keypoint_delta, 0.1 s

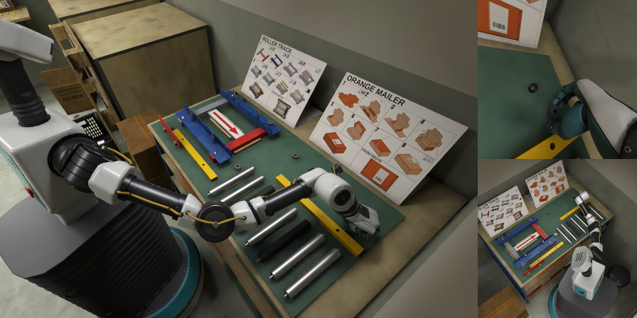R 313 729 371, 0 100 0, 98 0 -19, 31, tips 15 24 124, 23 70 125, 6 69 126, -10 40 66, -22 39 60. Base. Camera 757, -5 73 68, 100 6 0

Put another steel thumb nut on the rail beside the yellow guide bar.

R500502500508500499493500502t500504500i500496500m500494500r500500500l500500500 B500500500
